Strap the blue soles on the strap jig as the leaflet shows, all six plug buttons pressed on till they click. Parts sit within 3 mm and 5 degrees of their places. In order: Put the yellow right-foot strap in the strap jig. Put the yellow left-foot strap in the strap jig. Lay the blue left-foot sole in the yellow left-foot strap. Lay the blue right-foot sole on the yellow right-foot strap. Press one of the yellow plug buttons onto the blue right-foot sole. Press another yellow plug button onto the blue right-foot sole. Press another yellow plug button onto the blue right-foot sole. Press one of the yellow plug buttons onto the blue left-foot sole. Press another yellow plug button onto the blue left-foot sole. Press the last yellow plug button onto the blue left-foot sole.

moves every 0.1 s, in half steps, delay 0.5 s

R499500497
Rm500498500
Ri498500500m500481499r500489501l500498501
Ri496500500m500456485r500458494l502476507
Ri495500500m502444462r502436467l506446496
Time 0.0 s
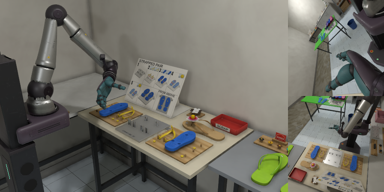C523 R461631559558516420423542452096t515488623i521606624m504606625r487607622l472604602e397548606

Rm502457456r503448447l507438468
Ri498500500m502481468r502476454l504461454
Rm501495486r501496475l502487462
Rm500499493r500500493l500501484
Rm500500495l501500495
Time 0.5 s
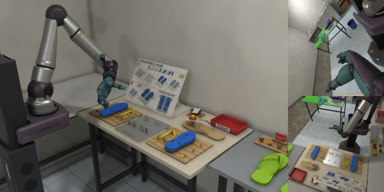C523 R462631559558516420423541452081t515488623i518606624m504563611r488565615l474579609e397548606

Rr500500498 B500496500
Rl501500498 B500485500
B500470500
Rl500500499 B499455500
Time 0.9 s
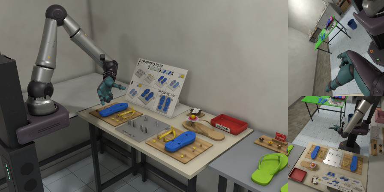C523 R462631559558516420423541452072t515488623i516605624m506543578r490540568l478539562e397548606

B499444500
B499438500
B499437500
B499441500
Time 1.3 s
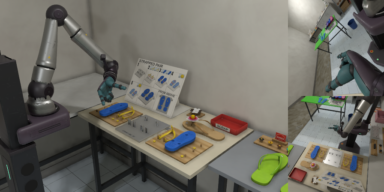C523 R465631556558516420423542452072t515488623i516605624m506544574r490540566l479539560e401548602

B499448500
B500458500
B500472500
B500487500
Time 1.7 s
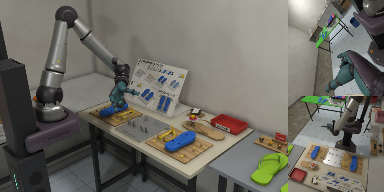C523 R482631537558516420423541452072t515488623i516605624m506544574r490540566l479539560e418548584

hold
hold
hold
hold
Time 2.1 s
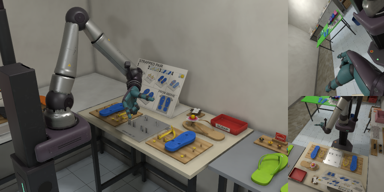C523 R494631524558516420423541452072t515488623i516605624m506544574r490540566l479539560e428548573

hold
hold
hold
hold
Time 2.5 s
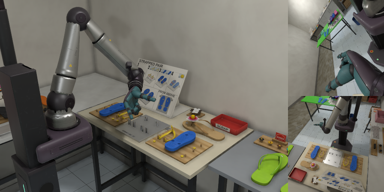C523 R494631524558516420423541452072t515488623i516605624m506544574r490540566l479539560e430548570

R499494497
R499484497e500484500
R499468497e500468500
R499454497e502452501
R498440499e497444498
R498432499e493438493
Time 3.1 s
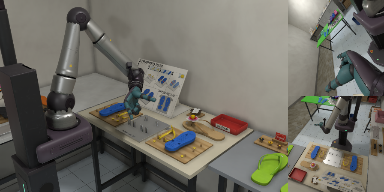C523 R494631523558516420423541452072t515488623i516605624m506544574r490540566l479539560e430548570

R498434499e494440494
R499438497e498442496
R499442497e498444499
R499444497e500446500
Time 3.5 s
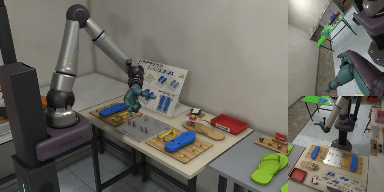C523 R495626523558516420423541452072t515488623i516605624m506544574r490540566l479539560e430542570

R499444497e500446500
R499448497e502446501
R499446497e502446501
R499446497e502446501
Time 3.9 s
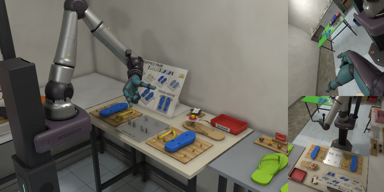C523 R494617523558516420423541452072t515488623i516605624m506544574r490540566l479539560e429535569

R499446497e500444500
R499444497e500444500
R499444497e500444500
R498444499e499444502
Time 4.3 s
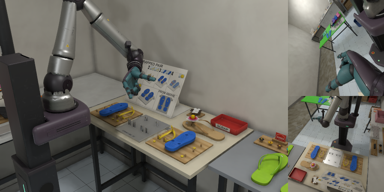C523 R495608523558516420423541452072t515488623i516605624m506544574r490540566l479539560e429526569

R497446498e501444503
R497450498e504446505
R498460496e508454510
R499476497e507470507
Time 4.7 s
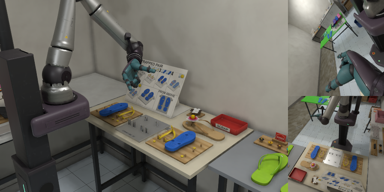C523 R495598523558516420423541452072t515488623i516605624m506544574r490540566l479539560e430515569

Re504484505
hold
hold
hold
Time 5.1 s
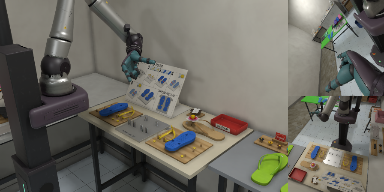C523 R494589523558516420423542452072t515488623i516605624m506544574r490540566l479539560e430506570

hold
R500502500501500498500
R500512507505500496500
R502528515511498490500
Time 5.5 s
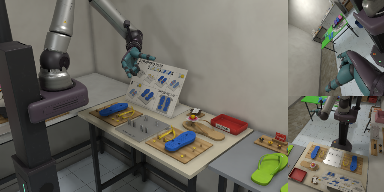C523 R495588523558516420423541452072t515488623i516605624m506544574r490540566l479539560e431505570

R503546528519498486500
R505564541526498481500
R503580554531500477500
R501596569539504473500
R494612584545508470500
R489626600555512466500
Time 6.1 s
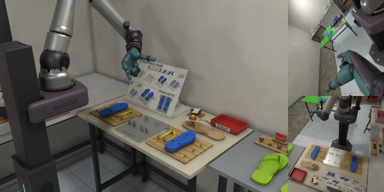C523 R495590525559517421424545453072t515488623i516605624m506544574r490540566l479539560e431505571

R479638615562518466500e522522528
R468648629569526466500e525526528
R455654645575536467500e527528532
R441656659581546469500e527534536
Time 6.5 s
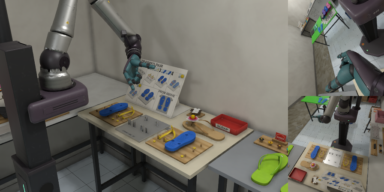C523 R495606536561523424432565465072t515488623i516605624m506544574r490540566l479539560e433508576

R425654673584556473500e527538539
R412648683588568478500e529542540
R401638693589580483500e532546539
R393624697589590490500e532548539
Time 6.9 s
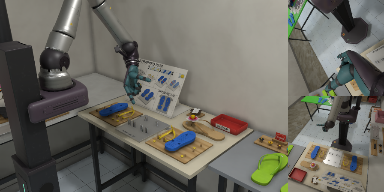C523 R492626553559535427443582493072t515488623i516605624m506544574r490540566l479539560e436511580

R389608700589600498500e535554539
R389590697588608504500
R394570689586616510500
R401552677584622518500e536564537
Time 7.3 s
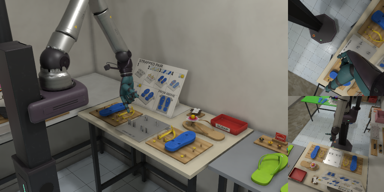C523 R478655585541563434465578552072t515488623i516606624m506544574r490540566l479539560e441519589

R415534659580626523500
R430518640577628525500
R446506618573630527500
R464498591568628527500e525572532
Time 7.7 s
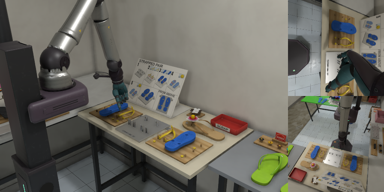C523 R461670613513587452501548588072t515488623i516606624m506544574r490540566l479539560e444525594

R476492563564626526500
R492488538559624523500
R512484515550618515500e513564525
R531484496537610505500
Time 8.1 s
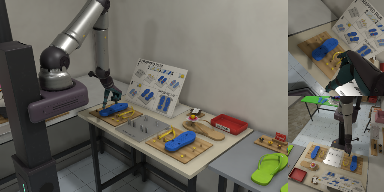C523 R445677643480598502565512575072t515488623i516606624m506544574r490540566l479539560e449538602

R540484478523596498500
R538486467512586496500
R531488458506576494500
R522490455502568494500
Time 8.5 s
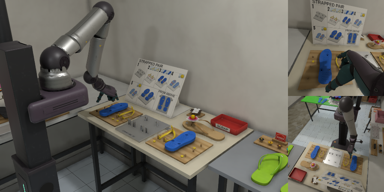C523 R443675654485587547598507519072t515488623i516606624m506544574r490540566l479539560e452548606

R514492452499560494500
R506490454496554495500
R500492455496548495500
R497492460496540495500
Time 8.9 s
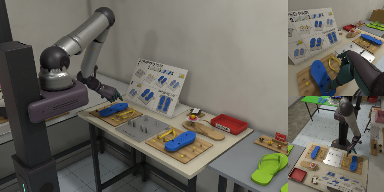C523 R449673652510582557596507474072t515488623i516606624m506544574r490540566l479539560e452553608

R497494465495532497500
R497494472495524497500
R497494479497518498500
R497496486
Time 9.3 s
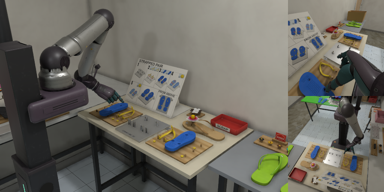C523 R452671644530581550583504444072t515488623i516606624m506544574r490540566l479539560e451555610

hold
hold
hold
hold
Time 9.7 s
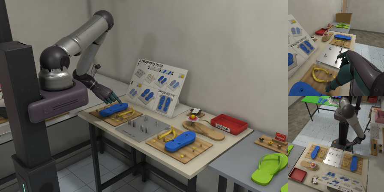C523 R452671639540582541571501430072t515488623i516606624m506544574r490540566l479539560e450556611

hold
hold
R499498494
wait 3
R510496511495500508500t500504501i500496501
R522496526488500516500t500512501i499489501
R535502541480498523500t500511501i500488501
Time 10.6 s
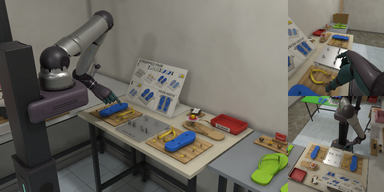C523 R452670638542582540569500428072t515488623i516606624m506544574r490540566l479539560e450557611

R542514550477498528500t500513500i500486500
R539538546478498527500t500505500i500498500
R533564538483498523500t500513501i500487501m500500499r500501499l500500499
R521584523489498517500t500505500i500496500m501500500r500501500l501500500
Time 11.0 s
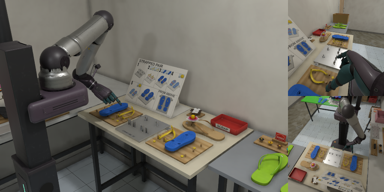C523 R453670639539584537569500428065t515492624i515600625m506544574r490540566l479539560e451556610

R513590513494498510500t500515500i500484500m500500499r500500499l500500499
R506586506t500499499i500502499m500500501r500500501l500500501
R503576502i500503500
R500554500t500494500
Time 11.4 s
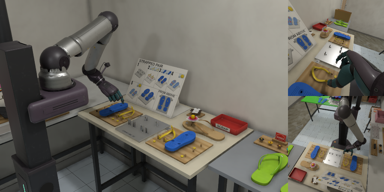C523 R458676646526593527569501428047t515504625i515589626m506544574r490540566l479539559e457560608

hold
hold
hold
hold
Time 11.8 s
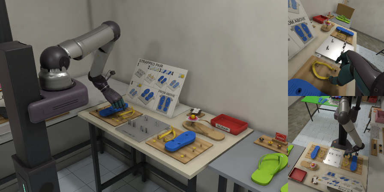C523 R460688648522595524570502428035t515513624i515581625m506544574r490540566l478539559e457569610

hold
hold
hold
hold
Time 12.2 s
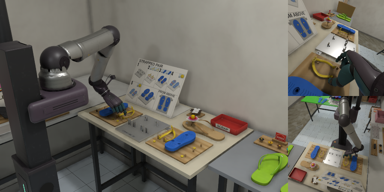C523 R460693648522595524570502429041t515508625i515585626m506544575r490540566l478539560e457574611

R501514498498500499500
R501532498497500498500
R501544498
R498542499
R499528497
R499516497
hold
Rt500506500i500495500
Rt500512500i500489500
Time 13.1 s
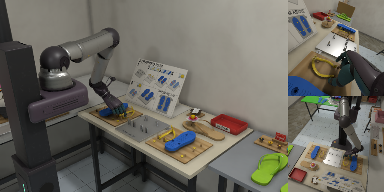C523 R460698648523595523570500429041t515508625i515585626m506544575r490540566l478539560e455580613

Ri500489500
Rt500511500i500488500
Rt499499500i500498500
Rt499503499i500494499m500500498r500500498l501500498
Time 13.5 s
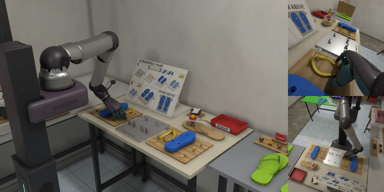C523 R460701649523595523570500429041t515508625i515585626m506544575r490540566l478539560e455581613

Rt500505499i501493499m500500497r500500497l501500497
Rt500508499i501491499
Rm500500497r500500497l501500497
Rm500500497r500500497
hold
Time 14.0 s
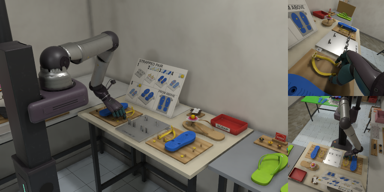C523 R460701649523595523570500429031t516515625i515577626m506544575r490540566l478539560e455581613

Rm500500497r500500497l500500498
hold
R500486496m500500497r500501497l500501498
R502460494
R511430483495500504500m500500497l500501499
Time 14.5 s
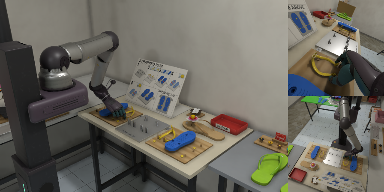C523 R460701649523595523570500429030t516515624i515576626m506544570r490540561l479539556e455581613

R528408463489500510500
R549412439481502519500m500501499r499501499l500501499
R570434412476502527500
R581464400472504532500
R582486398471504531500
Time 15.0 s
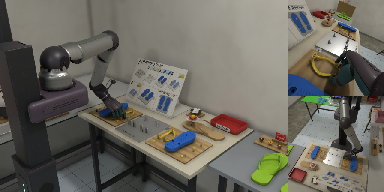C523 R460698648523595523570500429030t515515624i515576626m506544566r490541558l479540553e456577612

R569504414476502527500
R549514439483502520500
R528518463
R512514481494502506500
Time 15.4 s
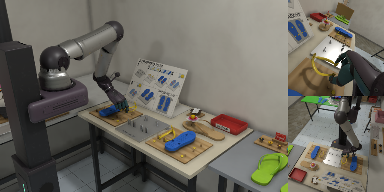C523 R468686639513598513570500428031t515515624i515576626m506545565r490542558l478541552e467565601

R503506492497500501500
hold
hold
hold
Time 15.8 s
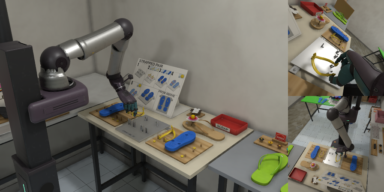C523 R478686625499600500568501427031t515515624i515576626m506545565r490542558l478541552e475565593

hold
hold
hold
hold
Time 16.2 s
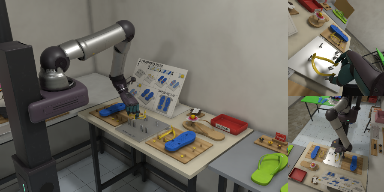C523 R479688624498600498568500427031t515515624i515576626m506545565r490542558l478541552e475566593

R501502498
R501506498
R503510499502500501500t501508499r500501500
R503512499
R501514498
R501514498
R499514497
R499514497
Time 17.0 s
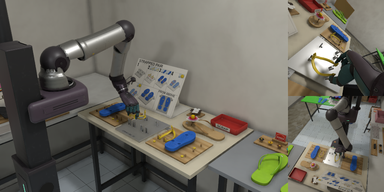C523 R479688624498600498568500427031t515515624i515576626m506545565r490542558l478541552e475566593

R499514497
R499514497
hold
hold
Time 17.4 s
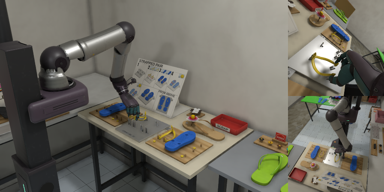C523 R479690624497600499568501427031t516515624i515576626m506545565r490542558l478541552e476568593

R501502498
R501500498
hold
hold
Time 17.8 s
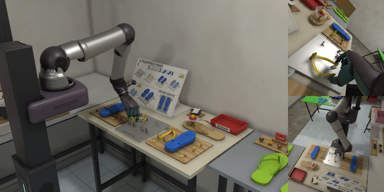C523 R479693624497600499568501427031t516515624i515576626m506545565r490542558l478541552e475570594

hold
Rt501504500i500496500
Rt500501500i500499500
Rt500498500i500502500
Rt500496500i500504500
Rt500493500i500509500m500500502r500499502l500499501
Rt500495500i500507500m500499505r500498503l501498503
Rt500498500m500499507r500498504l501497503
Rr500498504l500499505
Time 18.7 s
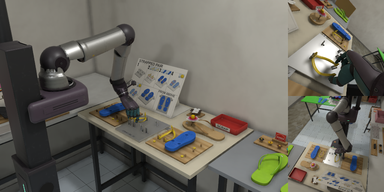C523 R479693624497600499568501427032t515514624i515577626m506545565r490542558l478541552e475570594

Rm500500504
Ri500499500m500500503r500500502
Rr500500502l501500502
hold
